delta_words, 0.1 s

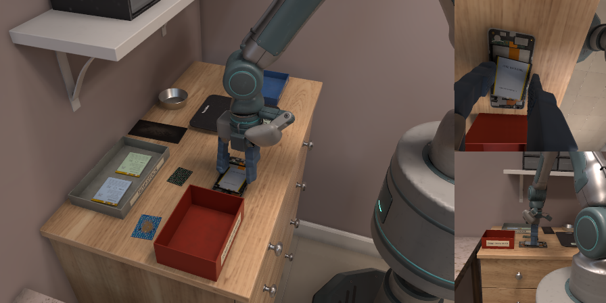R 49 601 644, 7 100 -4, 88 -8 -46, 56. Camera 1479, 0 64 77, 100 0 0

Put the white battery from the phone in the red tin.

R left 5 up 15 near 5 tipnear 1 cw 14 tipright 1 open 6
